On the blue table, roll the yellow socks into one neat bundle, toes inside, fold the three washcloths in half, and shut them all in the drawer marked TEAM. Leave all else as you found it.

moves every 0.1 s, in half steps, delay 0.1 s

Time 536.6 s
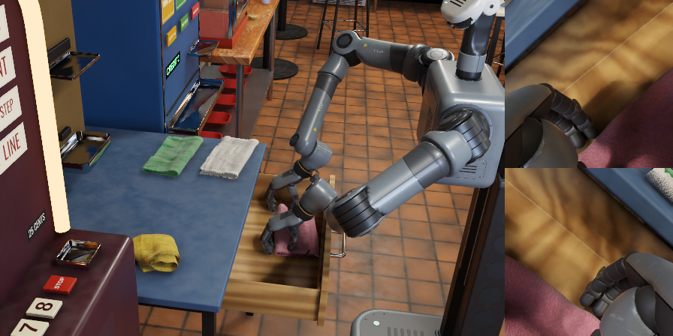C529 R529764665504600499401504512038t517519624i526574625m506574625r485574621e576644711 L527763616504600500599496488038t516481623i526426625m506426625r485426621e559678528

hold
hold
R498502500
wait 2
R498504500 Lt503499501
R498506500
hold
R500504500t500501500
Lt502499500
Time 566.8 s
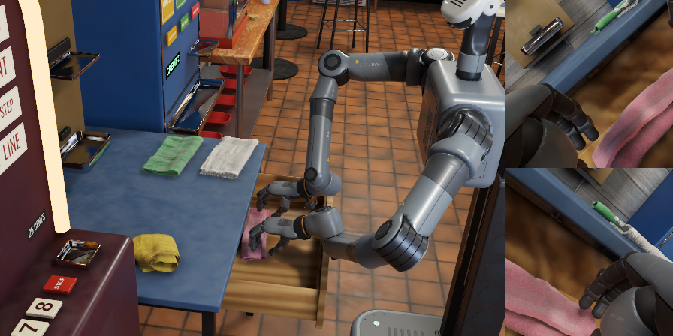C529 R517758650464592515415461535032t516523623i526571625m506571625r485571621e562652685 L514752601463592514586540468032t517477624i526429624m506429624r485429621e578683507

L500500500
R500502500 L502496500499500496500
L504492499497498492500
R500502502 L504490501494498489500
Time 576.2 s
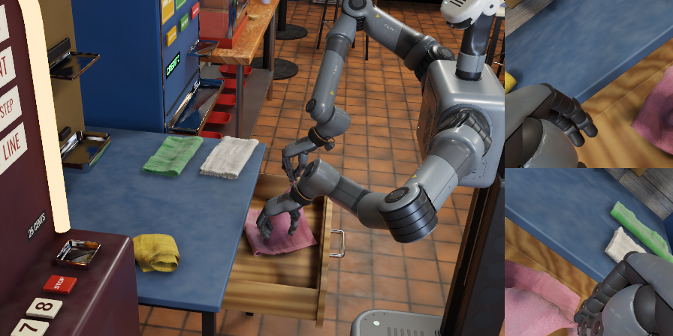C529 R535723650501600500402501519000t515544623i524551625m506546624r487547621e579610704 L523728588508599512598494480042t517482624i526424625m506424624r485424621e578655495

R490438500499498496500e533458507 L490462487519494495500
R490438500499498496500 L490464489519494495500
R489436498499498496500 L491466491517494495500
R489438498499498496500 L489466494517496495500
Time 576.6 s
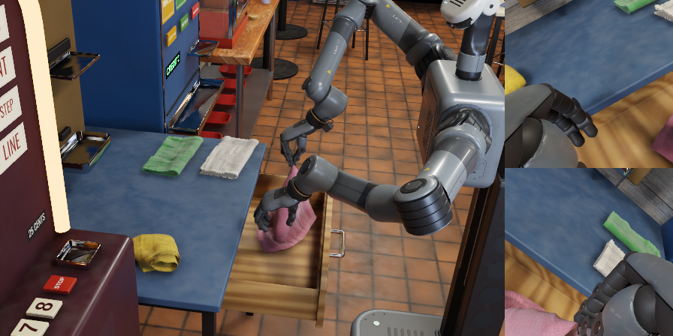C529 R533710649504600499402504517000t515544623i524551625m506546624r487547621e587602706 L521720587511596526598493483042t517482624i526424625m506424624r485424621e583649491

R488438500499498494500 L489468496519496495500
R490438500499496494500 L491470497522496497500
R489438498 L494472499522496499500
R489438498499498496500 L497472505522496499500
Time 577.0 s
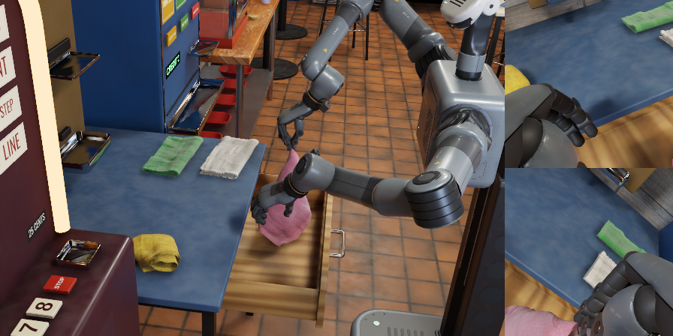C529 R531696649508600499401508515000t515544623i524551625m506546624r487547621e594598710 L519713586514590541598492484042t517482624i526424625m506424624r485424621e587644489

R488438498499498494500 L497474509524496496500
R486440500 L496476513524496496500
R486438500499498496500e518488501 L496478515524496498500
R488438500499498496500 L499480516524496498500
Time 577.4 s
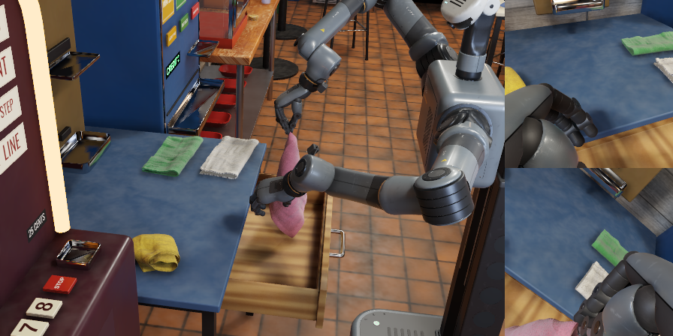C529 R528684649510599498402510514000t516544623i524551625m506546624r487547621e597597711 L518708589514583554599492486042t517482624i526424625m506424624r485424621e589642488

R488438500499498496500 L499480518524496496500
R488438500499498494500 L500480522524498496500
R488438500 L498482525524498498500
R488442502499500496500 L498484529524496500500e500528500
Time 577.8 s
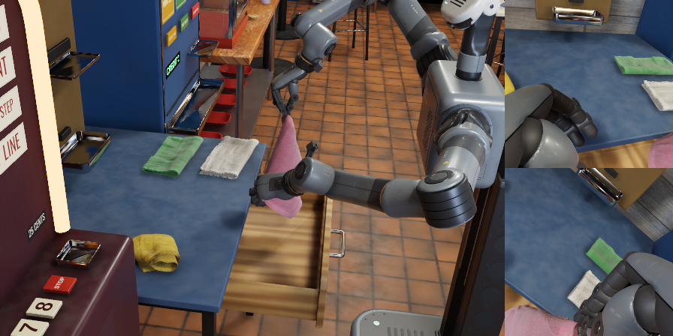C529 R525669649514599498402514512000t516544623i524551625m506546624r487547621e601595712 L518702594515570570599493487042t517482624i526424625m506424624r485424621e590645488

R488448502499500496500 L501486532524496500500
R490456502 L503488530520498499500
R492462501502500498500e501488492 L500492528516498499500
R496472501e501488492 L501494522512498500500
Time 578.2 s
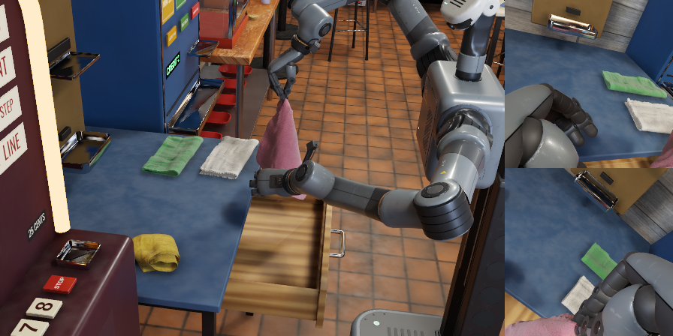C529 R523658649516599498402516512000t516544623i524551625m506546624r487547621e601594711 L518699601513557581599494488042t517482624i526424625m506424624r485424621e589653488

R496480499500500498500 L503496516510498500500
R498490498
hold
L498498500
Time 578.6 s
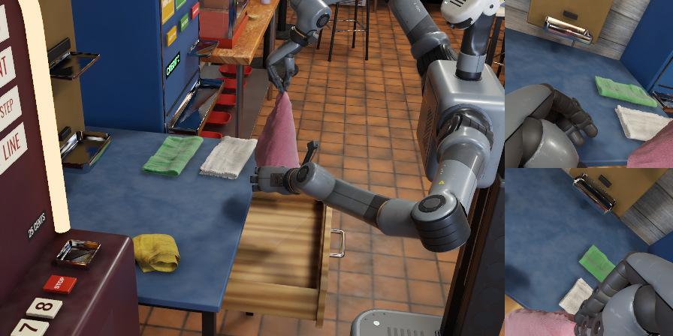C529 R522655649517598498402517512000t516544623i524551625m506546624r487547621e601593710 L518698603512553584599495489042t517482624i526424625m506424624r485424621e590657489

hold
hold
hold
hold
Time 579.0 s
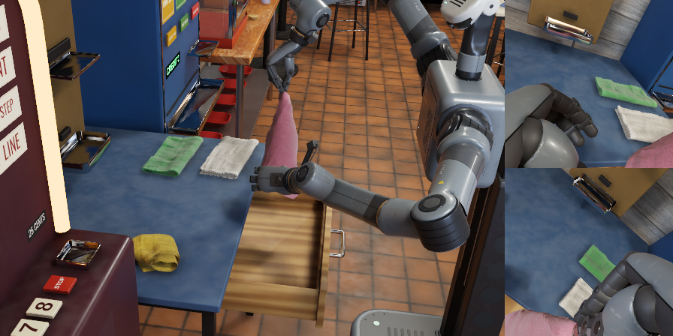C529 R522655649517598498402518512000t516544623i524551625m506546624r487547621e601593710 L518698603512553584599495489042t517482624i526424625m506424624r485424621e590657489

hold
hold
hold
hold
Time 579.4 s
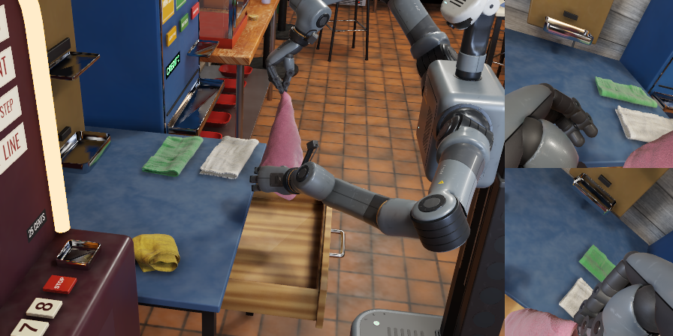C529 R522655649517598498402518512000t516544623i524551625m506546624r487547621e601593710 L518698603512553584599495489042t517482624i526424625m506424624r485424621e590657489

hold
hold
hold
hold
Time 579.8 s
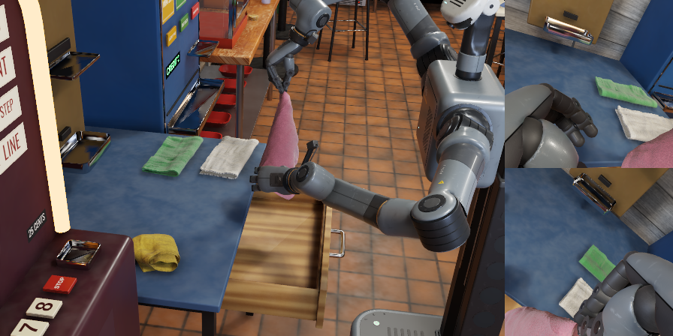C529 R522655649517598498402518512000t516544623i524551625m506546624r487547621e601593710 L518698603512553584599495489042t517482624i526424625m506424624r485424621e590657489

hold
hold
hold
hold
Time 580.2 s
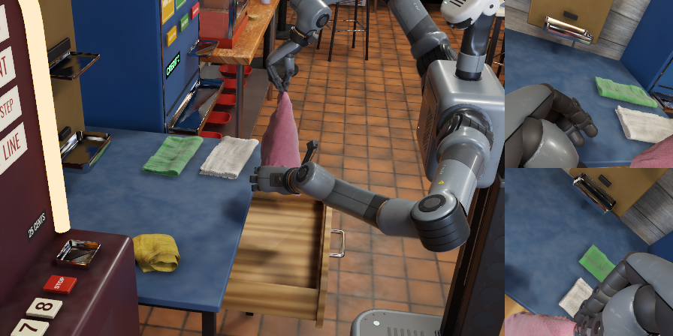C529 R522655649517598498402517512000t516544623i524551625m506546624r487547621e601593710 L518698603512553584599495489042t517482624i526424625m506424624r485424621e590657489

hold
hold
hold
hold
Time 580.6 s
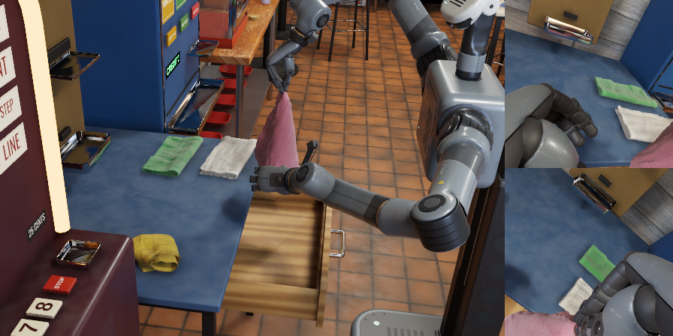C529 R522655649517598498402517512000t516544623i524551625m506546624r487547621e601593710 L518698603512553584599495489042t517482624i526424625m506424624r485424621e590657489

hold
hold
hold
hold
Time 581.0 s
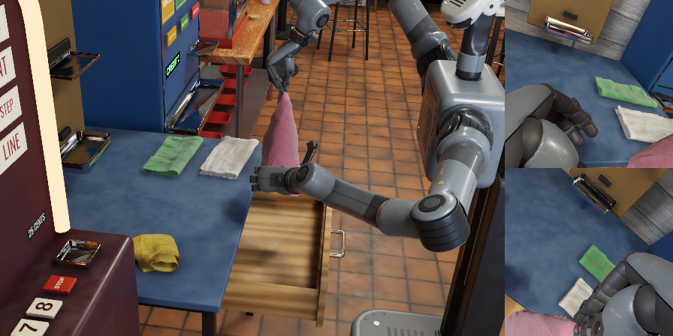C529 R522655649517598498402518512000t516544623i524551625m506546624r487547621e601593710 L518698603512553584599495489042t517482624i526424625m506424624r485424621e590657489

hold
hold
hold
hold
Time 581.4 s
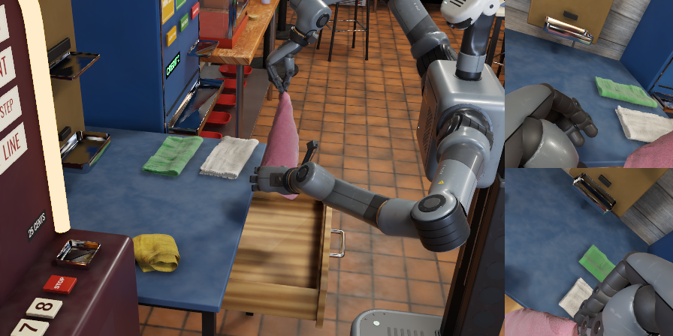C529 R522655649517598498402517512000t516544623i524551625m506546624r487547621e601593710 L518698603512553584599495489042t517482624i526424625m506424624r485424621e590657489

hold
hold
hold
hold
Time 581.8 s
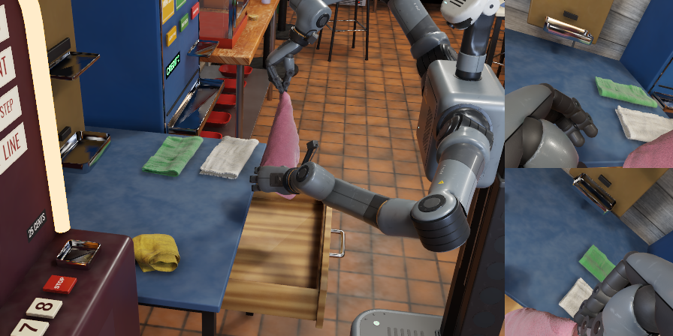C529 R522655649517598498402518512000t516544623i524551625m506546624r487547621e601593710 L518698603512553584599495489042t517482624i526424625m506424624r485424621e590657489

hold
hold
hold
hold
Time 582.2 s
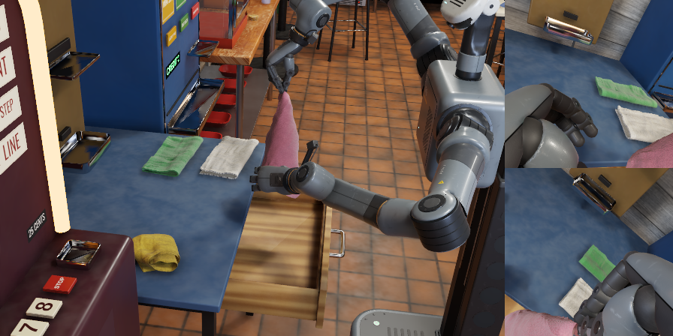C529 R522655649517598498402518512000t516544623i524551625m506546624r487547621e601593710 L518698603512553584599495489042t517482624i526424625m506424624r485424621e590657489

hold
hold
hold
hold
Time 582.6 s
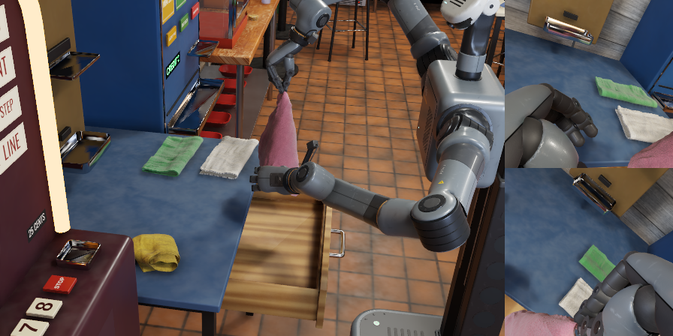C529 R522655649517598498402518512000t516544623i524551625m506546624r487547621e601593710 L518698603512553584599495489042t517482624i526424625m506424624r485424621e590657489

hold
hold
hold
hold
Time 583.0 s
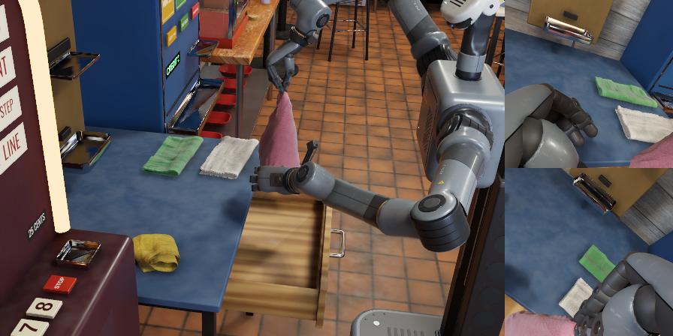C529 R522655649517598498402517512000t516544623i524551625m506546624r487547621e601593710 L518698603512553584599495489042t517482624i526424625m506424624r485424621e590657489

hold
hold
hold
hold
